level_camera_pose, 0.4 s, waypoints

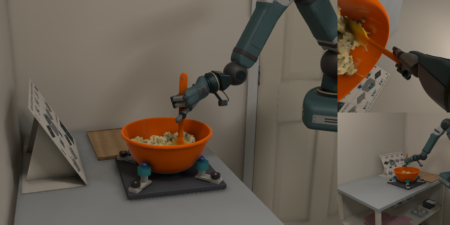R -9 360 1319, -91 29 30, -29 7 -95, 0, tips 60 99 78, 23 47 57, 6 45 53. Base. Camera 606, 0 28 96, 100 0 0
R498590580409529530471507405000t500500500i500500500m500500500 B500500500

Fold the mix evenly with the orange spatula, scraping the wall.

R492580594413532538463510408000t504497501i500503498m500503498
